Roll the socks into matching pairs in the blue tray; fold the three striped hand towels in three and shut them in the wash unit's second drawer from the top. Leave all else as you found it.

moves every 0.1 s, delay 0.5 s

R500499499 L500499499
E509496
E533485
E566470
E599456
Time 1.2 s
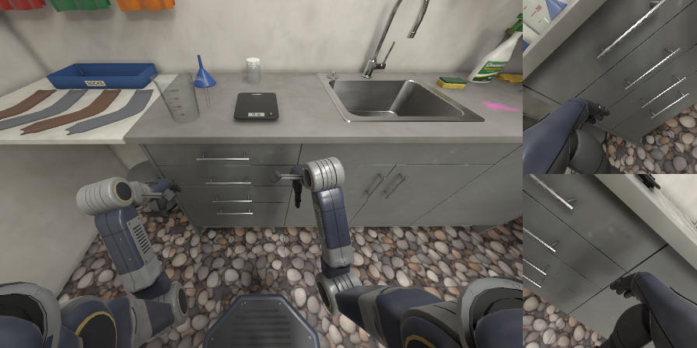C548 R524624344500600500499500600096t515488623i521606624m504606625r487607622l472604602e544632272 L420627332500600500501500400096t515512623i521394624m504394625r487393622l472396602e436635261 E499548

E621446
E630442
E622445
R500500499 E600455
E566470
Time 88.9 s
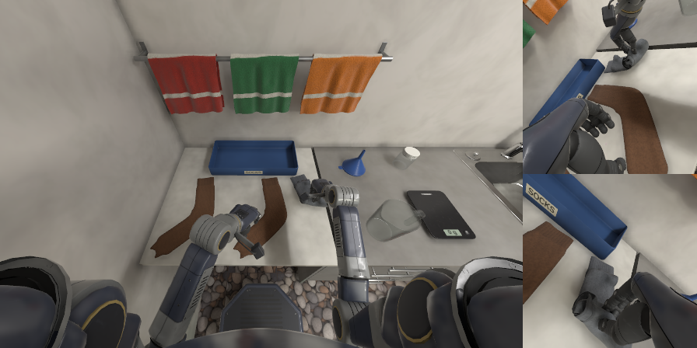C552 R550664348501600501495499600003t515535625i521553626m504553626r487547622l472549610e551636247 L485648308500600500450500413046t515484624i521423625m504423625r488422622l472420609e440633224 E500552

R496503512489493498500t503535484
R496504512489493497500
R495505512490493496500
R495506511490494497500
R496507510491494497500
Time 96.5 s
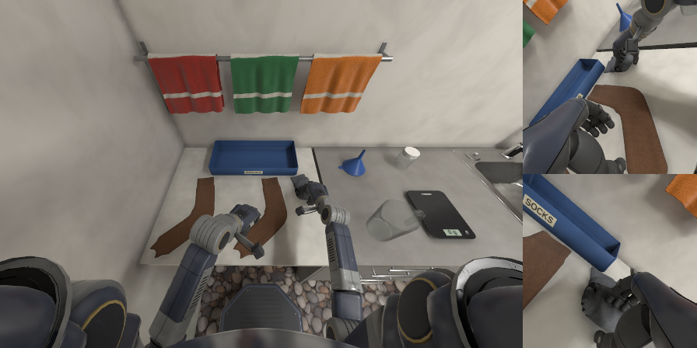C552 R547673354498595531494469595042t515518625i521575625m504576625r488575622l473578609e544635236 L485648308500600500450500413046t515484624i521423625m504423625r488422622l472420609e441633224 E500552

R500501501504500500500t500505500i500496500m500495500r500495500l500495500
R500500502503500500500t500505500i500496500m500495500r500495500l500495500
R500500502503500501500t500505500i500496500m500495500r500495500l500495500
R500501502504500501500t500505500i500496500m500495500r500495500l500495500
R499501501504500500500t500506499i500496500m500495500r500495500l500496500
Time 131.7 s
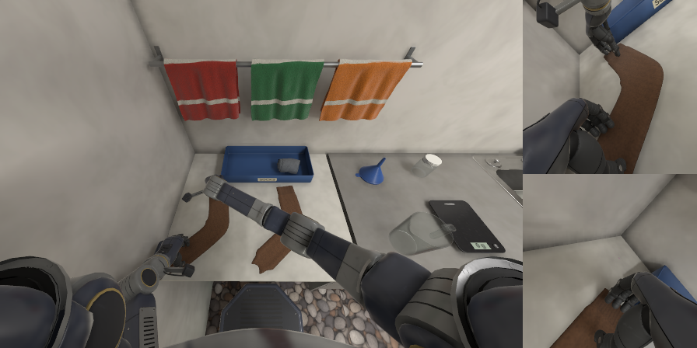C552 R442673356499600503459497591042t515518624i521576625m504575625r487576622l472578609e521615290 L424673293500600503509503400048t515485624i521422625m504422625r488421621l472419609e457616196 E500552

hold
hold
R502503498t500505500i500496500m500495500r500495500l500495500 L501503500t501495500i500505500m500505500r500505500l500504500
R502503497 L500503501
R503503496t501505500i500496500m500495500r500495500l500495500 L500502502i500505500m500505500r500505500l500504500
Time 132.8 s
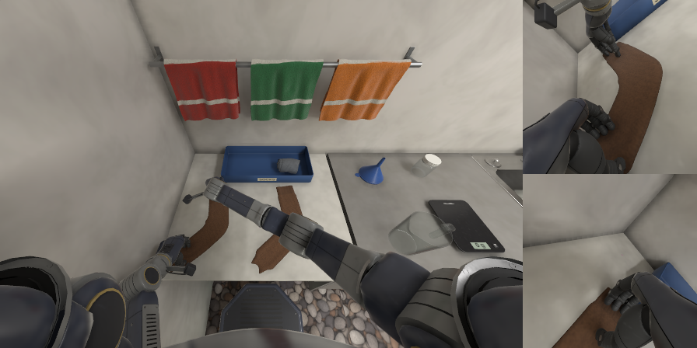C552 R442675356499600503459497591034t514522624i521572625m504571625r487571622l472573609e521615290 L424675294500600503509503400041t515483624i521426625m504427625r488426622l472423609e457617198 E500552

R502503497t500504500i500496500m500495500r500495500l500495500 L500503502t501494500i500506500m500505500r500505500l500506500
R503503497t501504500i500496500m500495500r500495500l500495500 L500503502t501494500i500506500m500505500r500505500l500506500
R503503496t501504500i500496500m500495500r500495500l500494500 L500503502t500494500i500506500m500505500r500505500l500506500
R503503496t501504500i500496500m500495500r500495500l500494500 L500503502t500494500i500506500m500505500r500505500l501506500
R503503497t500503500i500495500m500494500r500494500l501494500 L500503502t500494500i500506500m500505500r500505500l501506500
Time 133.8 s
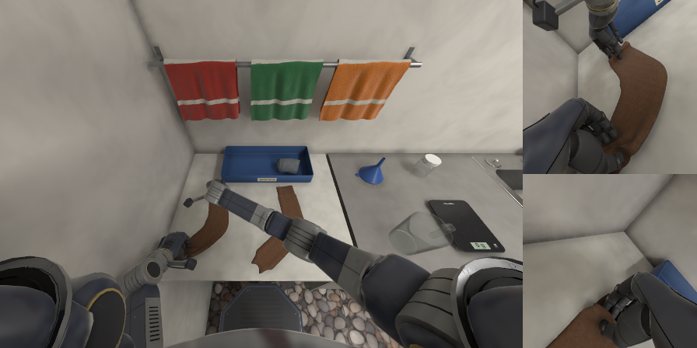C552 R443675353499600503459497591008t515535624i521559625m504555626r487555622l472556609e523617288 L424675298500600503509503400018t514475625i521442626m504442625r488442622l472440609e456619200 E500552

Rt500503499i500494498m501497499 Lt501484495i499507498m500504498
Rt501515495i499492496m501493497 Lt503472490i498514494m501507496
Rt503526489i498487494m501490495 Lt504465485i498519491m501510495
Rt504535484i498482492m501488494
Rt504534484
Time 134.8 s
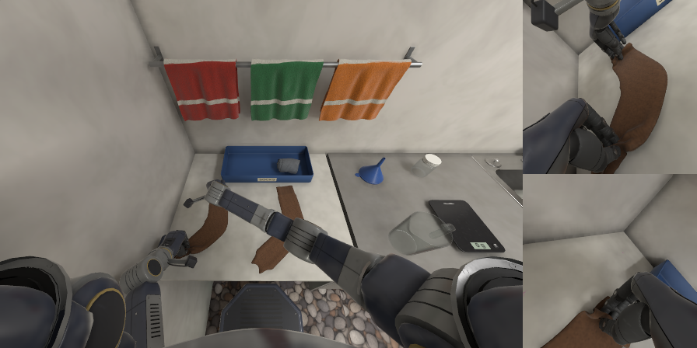C552 R444675353499600503459497591000t514537625i520552626m503551626r487547622l472548609e524618288 L424675299500600503509503400000t514465625i520450626m504450626r488453622l472451610e456620201 E500552

R502491500 L502491499m500510495
R501485499 L502486499
R501481499 L503482498t504467485
R502481499 L503480499t505466485m503510495
R503480500 L503480500
R504479501e504497506 L504480500
R506479503 L506479501i498520490m499511494
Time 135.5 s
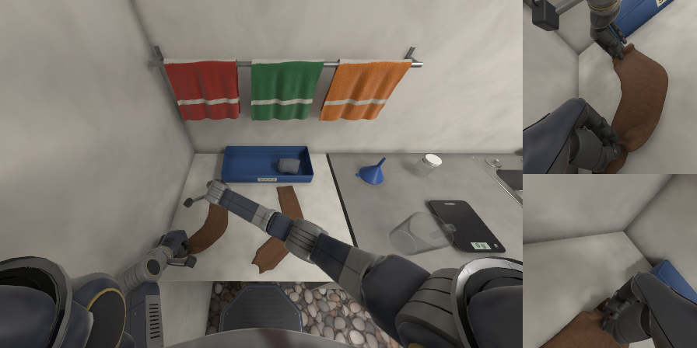C552 R444673352499600503459497591000t514537625i519552626m503551627r487547622l472548609e525618287 L424673298500600503509503400000t515465625i521450626m504450626r488453622l472451610e456620200 E500552

R508478504 L509478503500501500500
R513477507 L512477504500502500500
R516477508 L515477505
R518478509 L516479506500501500500
R517480509 L515481506
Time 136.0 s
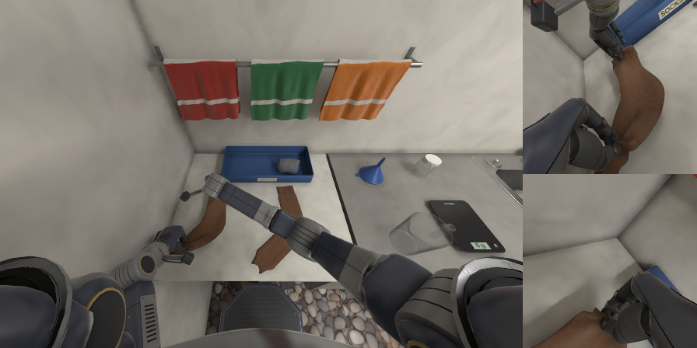C552 R445662353499600503459497591000t514537625i519552626m503551627r487547622l472548609e526617290 L426661299500600503509503400000t515465625i521450626m507450626r488453622l472451610e456620201 E500552

R514484508 L513484505500501500500
R511488506 L510488503
L505494501500501500500
R502498500
hold
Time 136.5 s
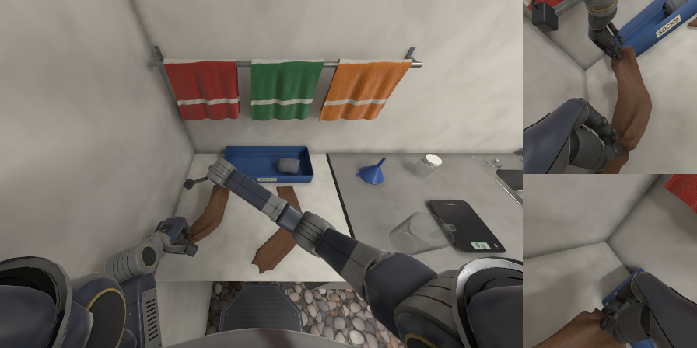C552 R452651357499600503459497591000t514537625i519552626m503551627r487547622l472548609e530617292 L432651301500600503507503400000t516464625i522449626m506450626r488453622l472451610e454622204 E500552

hold
B498497500
B491487500
B481474500
B475465500
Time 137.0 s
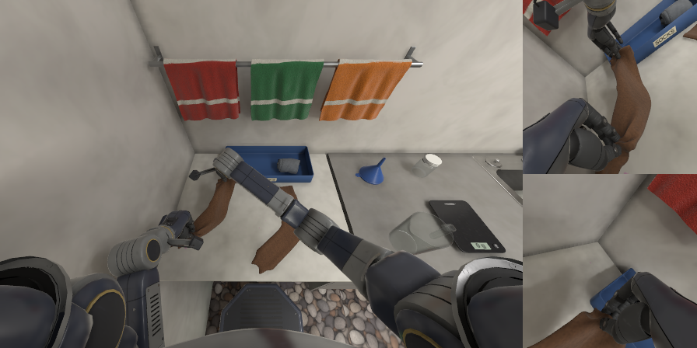C552 R456646360499600503459497591000t514537625i519552626m503551627r487547622l472548609e531616293 L436645303500600503505503400000t516464625i522449626m506450626r488453622l472451610e452625206 E500552

B475464500
B480471500
B489484500
hold
hold
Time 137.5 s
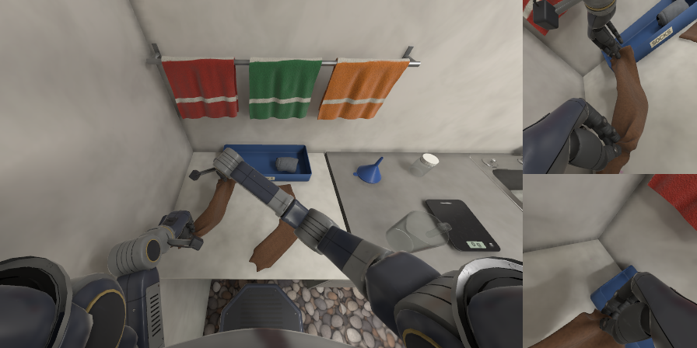C553 R458646358500600502459498591000t514537625i519552626m503551627r487547622l472548609e537616289 L437646302501600502505502400000t516464625i522449626m506450626r488453622l472451610e457624202 E500552

hold
hold
hold
hold
hold
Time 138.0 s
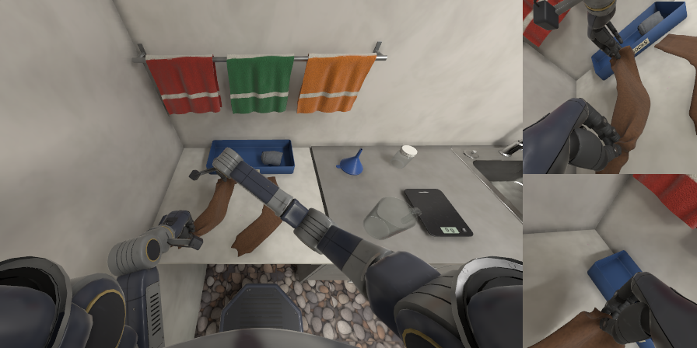C552 R454645361498600503459497591000t514537625i519552626m503551627r487547622l472548609e528616295 L434645304499600503505503400000t516464625i522449626m506450626r488453622l472451610e449625209 E500552

hold
hold
hold
hold
hold
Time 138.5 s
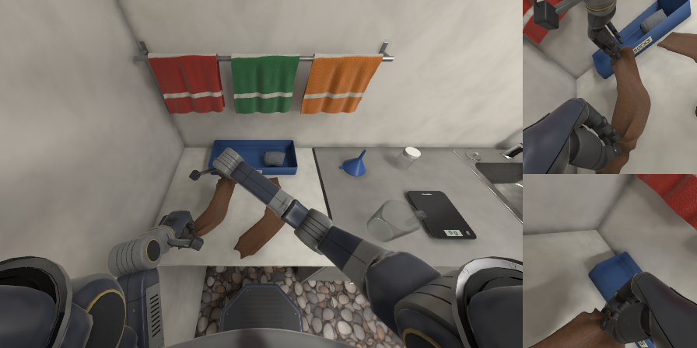C552 R456645360499600503459497591000t514537625i519552626m503551627r487547622l472548609e531616293 L436645303500600503505503400000t516464625i522449626m506450626r488453622l472451610e452624207 E500552

hold
hold
R502500500 L502500499
R507500500 L507500500500502500500
R515499500 L514499500500504500500
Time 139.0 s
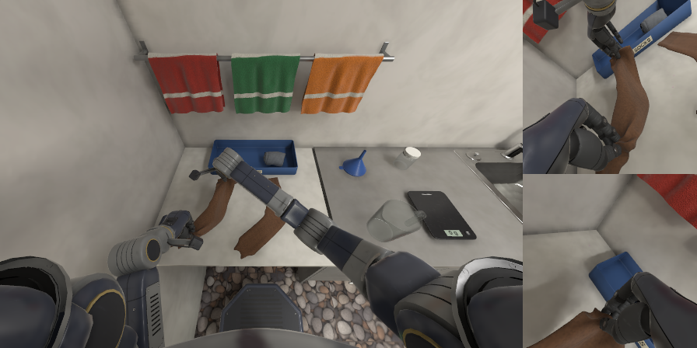C552 R456646360499600503459497591000t514537625i519552626m503551627r487547622l472548609e532616293 L436646303500600503505503400000t516464625i522449626m506450626r488453622l472451610e453625206 E500552

R523499501 L523499500500506500500
R530500502 L529500501500507500500
R534500503 L533501502500508500500
R536501503 L535501502500509500500
R536501502 L536501501500509500500
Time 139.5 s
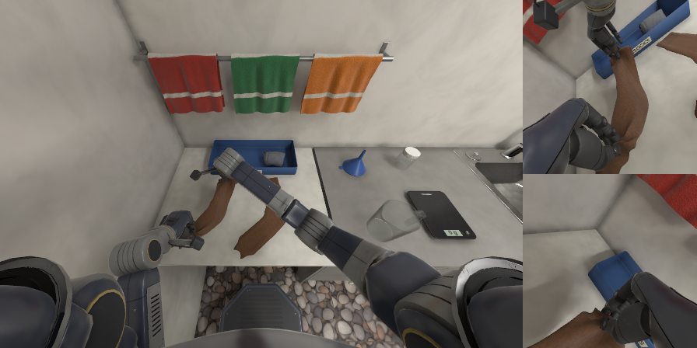C552 R457646360499600503459497591000t514537625i519552626m503551627r487547622l472548609e532616293 L437646303500600503504503400000t516464625i522449626m506450626r488453622l472451610e452624206 E500552

R536501501 L536502500500509500500
R537501500 L536503499500508500500
R538502500 L537502499500506500500
R541502499500501500500 L540502499500505500500
R544503499 L543503499500504499500
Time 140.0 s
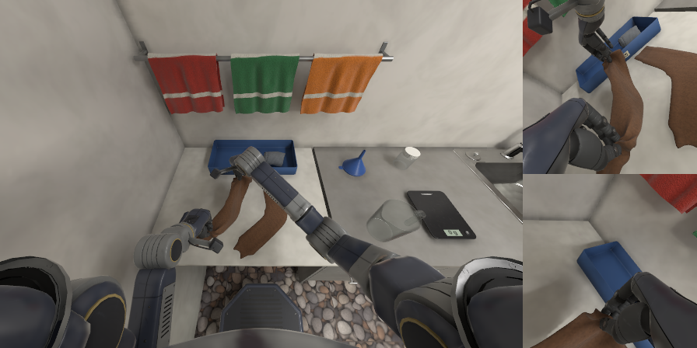C552 R475646362499600503459497591000t514537625i519552626m503551627r487547622l472548609e543623287 L454646305500600503489503401000t516464625i522449626m506450626r488453622l472451610e446625207 E500552

R546504499499501500500 L545504498500503499500i497521490
R545504498 L544504498500503500500
R541504498500501499500 L540504498500503500500
R534505499 L534505498500503500500
R524507499500501500500 L523507498500503499500
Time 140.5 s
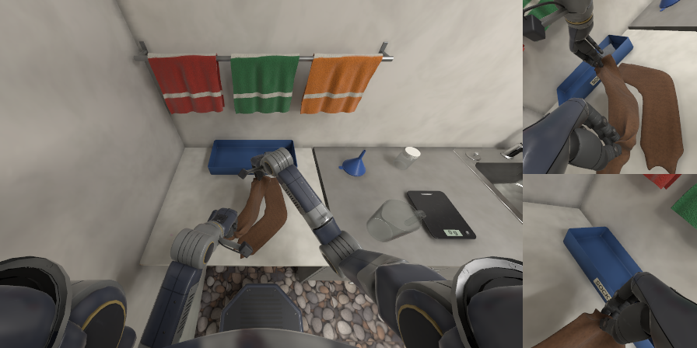C552 R494647362499600503460497591000t514537625i519552626m503551627r487547622l472548609e550627280 L472647305500600502477502403000t516464625i522449626m506450626r488453622l472451610e441628212 E500552

R514509499500502500500 L513508499500502499500
R503512500 L502512499
R494517501 L493516500500498500500
R489519502 L488518501500496500500
R488519503 L487517502501496500500
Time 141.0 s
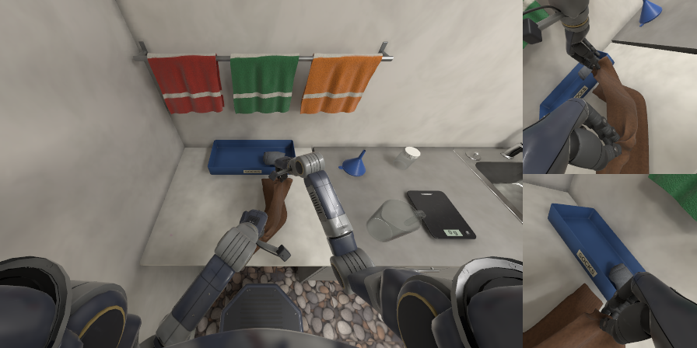C552 R516650362499600502461497592000t514537625i519552626m503551627r487547622l472548609e555630271 L495650305500600502472502404000t516464625i521449626m506450626r488453622l472451610e438634228 E500552

R487517504 L487516503501496500500
R487514504 L487514504500495500500
R487511504 L488511504500496500500
R487509503e501498506 L490509503500496500500
R489507502 L491507502500497500500
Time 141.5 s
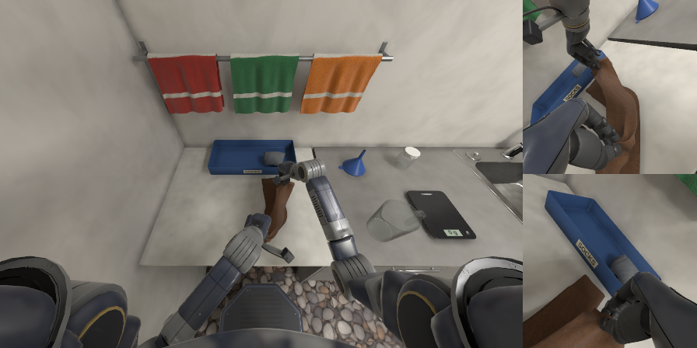C552 R518658363499600502463498593000t514537625i519552626m503551627r487547622l472548609e555631269 L495657305501600502473502404000t516464625i521449626m506450626r488453622l472451610e438633224 E500552

R493504501 L494504501500498500500
R496501500 L497502500
hold
hold
L500499499
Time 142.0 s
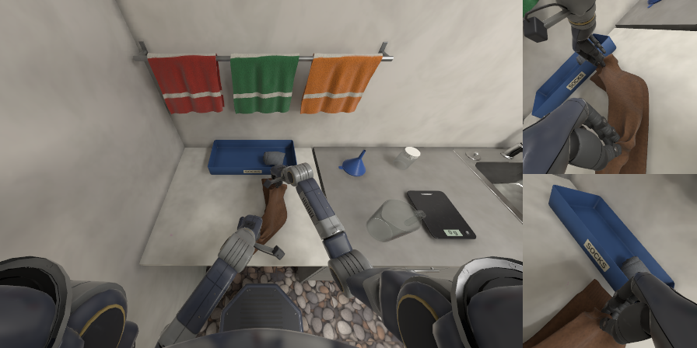C552 R511666365499600502463498593000t514537625i519552626m503551627r487547622l472548609e554631271 L489665308500600502481502402000t516464625i521449626m506450626r488453622l472451610e439631218 E500552

hold
R498502498 L499502500
R497504498 L499505502500499500500
R495506497 L499508502500498500500
R495507497 L498510502501498500500
R496508496 L498511502501498500500
R497508496 L499510501
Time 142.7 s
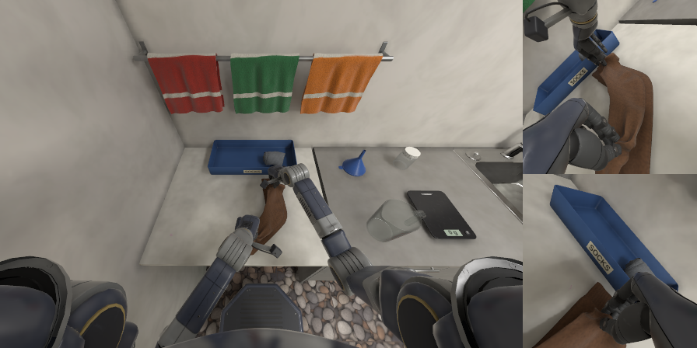C552 R509667366499600502463497593000t514537625i519552626m503551627r487547622l472548609e553631272 L487666308500600502483502402000t516464625i521449626m506450626r488453622l472451610e439630217 E500552

R498508497 L500507500500499500500
R499506498 L500506499
R500504498 L500504499
R500503498 L500503499
hold
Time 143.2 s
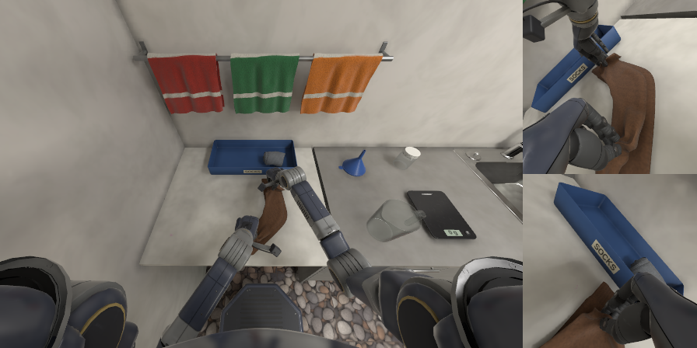C552 R507671365499600502463498593000t514537625i519552626m503551627r487547622l472548609e553631271 L487671310500600503485503401000t516464625i521449626m506450626r488453622l472451610e439630217 E500552

hold
hold
R499500501t504529487i501485493m502491495r500503500l500503500 L500501498t502472487i498517492m499508495r499497500l499498500
R499500502t502511495i502500498m501505498r499513501l498512501 L499501496t500490495i500499499m498494499r499486502l498490502
R499500502t501490499i500515501m501516500r499522501l499524501 L499501495t499513500i500479501m498478500r499476501l498477501
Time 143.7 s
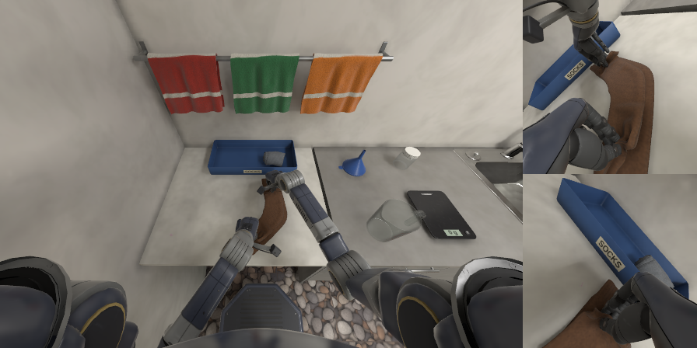C552 R506674364499600502463497593000t514537625i519552626m503551627r487547622l472548609e553631270 L487674310500600503486503401000t516464625i521449626m506450626r488453622l472451610e439630217 E500552

R498500502t500481500i498524501m500525501r500523501l501524500 L499500495t499523500i499476500m498474501r500476500l501471499
R498499503t500477501i498518499m501520499r501513499 L499500496t499527501i499478499m499480499r501480499
R499499503t499484500i499511499m501515498r501508499l502507499 L500500496t500521499i499481497m499483498r501489499l503490499
R499500503t499490500m501508498r500505499l501503499 L500500496t500513498i499486497m500488497l501497499
R499500502i500502500m500501500 L500500495i500497500m500497500
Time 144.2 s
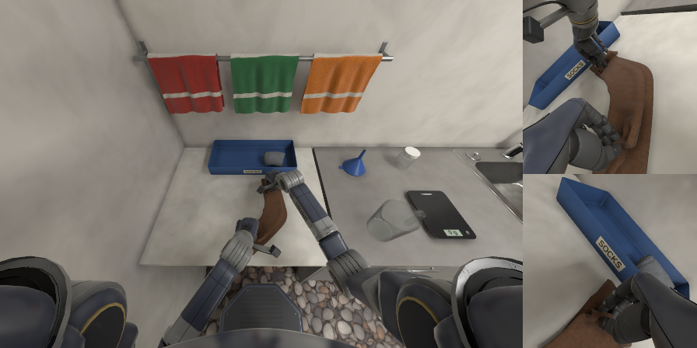C552 R506674365499600502463498593001t515538624i523553625m504555626r487554623l471556610e552631271 L486674310500600503486503401002t516463624i522446626m505446626r487444623l470444611e439630217 E500552

R499499501t500497500m499497501 L499500495t500499500m500500501r500502500l500501500
R499499501t500507500i500498500m499500501r500497500l500498500 L499500496t501482500i500510501m500505501
R499500502t501518498i500494499m500499500 L500500496t502470497i500514499m500507499
R499500503t502526495i500489498m500497499 L500500496t502467494i500515498m501508499
R498500503t502523495i500489498m500495499r500498500l500498500 L500500496t501479495i500513498m500509499r500505500l500505500
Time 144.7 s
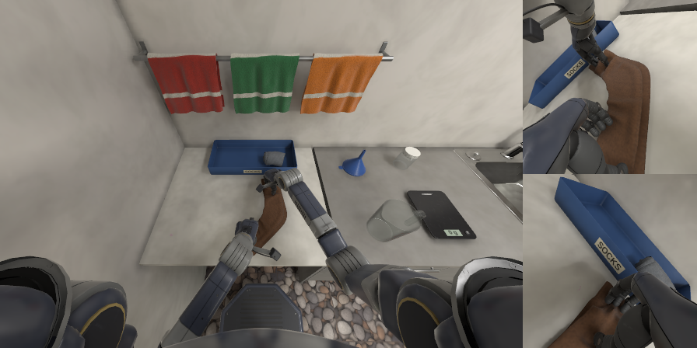C552 R505674366499600502463498593048t515514624i521575625m505580624r487575622l473577609e552630272 L486674308500600502486502401062t515492623i520415624m504415624r487420622l472419609e439629215 E500552

R498499502t500509498i500495499r500497500l500496500 L499500496t500495500i500506500m500507500r500508500l500509500
Rt499498502i500499501r500495500l500495500 L499500495t499506503m500505501r500509500l500510500
Rt499494503i500501501m500498500r500495500l500495500 L500500495t499508504i500500501m500503501r500508500l500508500
R500500499t499494502i500502501l500496500 Lt499507503m500503501r500506500l500505500
Rt499495502i500501501m500499501r500497500l500497500 Lt499505502r500504499l500504500
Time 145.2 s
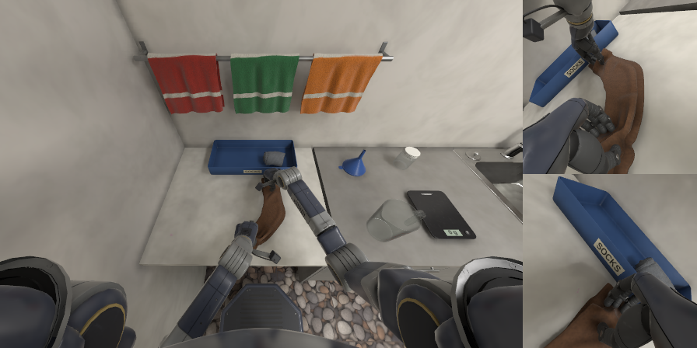C552 R504674368499600502463498593023t516533621i521567624m504576625r487573622l473576609e552630274 L486674306500600503486503401019t517462620i520432623m504424624r487423622l472420609e439628213 E500552

Rl500498500 Lr500503499
Rt500496501l500498500 L499500499t500503501i501500501m500502500r500503500l500503500
Rt500498501m500499500r500498500l500498500
Rt500498501
R500499499t500498501 Lm500501500r500502500l500501500
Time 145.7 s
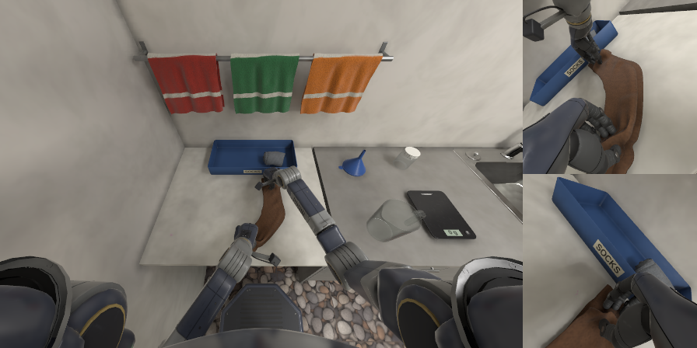C552 R504674369499600502463497593020t516534623i521565624m504572624r487567622l473569609e552629275 L486674304500600503486503401019t516466623i520435624m504431625r487435622l472433610e439628211 E500552

R500497499r500499500l500499500 L500497499500501500500
R500493499m500499500 L500494499500502500500m500501500l500501500
R501489498i500499500l500499500 L500491499500502500500
R502485498t500494500i500504500m500499500r500507500l500507500 L500489498500503500500
R503483497t500488500i500510500m500505500r500513500l500511500 L499488498500504500500t499505500i500497500m500498500r500491500l501492500
R503481497r500510500l500511500 L499489498500505500500t500514500i500488500m500489500r500483500l499485500
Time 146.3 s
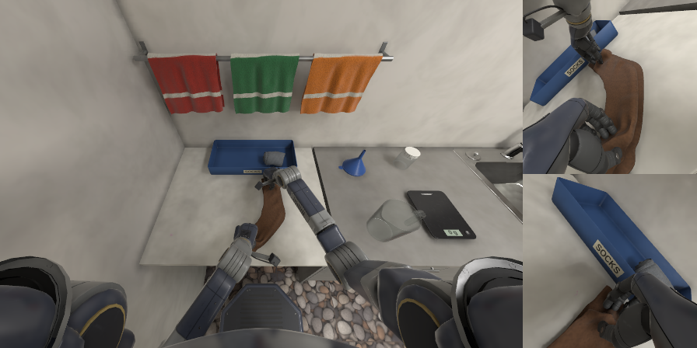C552 R504674369499600502463498593022t515531624i521566625m504571625r487564622l472566609e552629275 L486674304500600503486503401020t516469624i521435625m504433625r487439622l472437609e439628211 E500552

R505481495500502500500r500506500 L498490498501508499500t500515500i500487500m500487500l499483500
R509481494499503500500 L498492497501510499500r500490500l500489499
R513481492499504500500l500501500 L497493496502511499500m500496500r500495500
R516480490499504499500 L497494496502512500500l501498500
R521480488499505499500 L496493496501512500500
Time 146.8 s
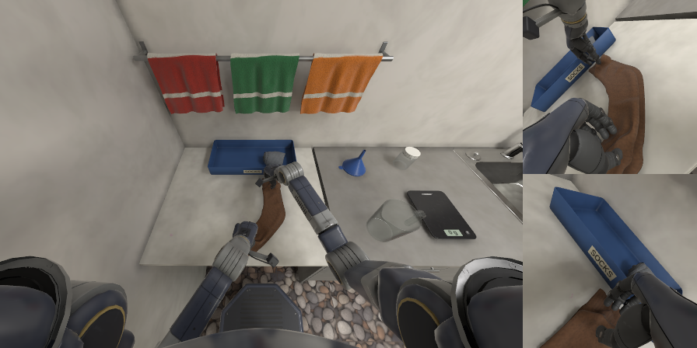C552 R505667368499600502463497593035t515522625i521572625m504573625r487572622l472574609e552629275 L485669304500600502480502402025t515472624i521433625m504432625r487435622l472433610e438628211 E500552

R525480487500505500500 L495494496501511499500
R528480484500504500500 L495495495501511499500
R532480482499504500500 L495495494501512499500
R536480481499504500500 L494495494501512499500
R538479480499504499500 L493497495501511500500
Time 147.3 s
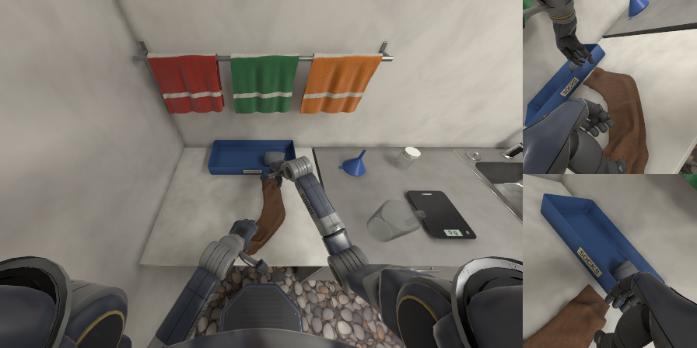C552 R513655364500600501470499595042t515518624i521575625m504576625r487576622l472578609e554630272 L484664302502600505459505409050t515486624i521421625m504421625r487420622l472418609e435626209 E500552

R537480480499504499500 L493498495501510500500
R535483482499504500500 L494498495501509499500
R528486485 L495499496501507500500
R520490489499501499500 L497500496501505500500
R511495494499501499500 L498500497500503500500
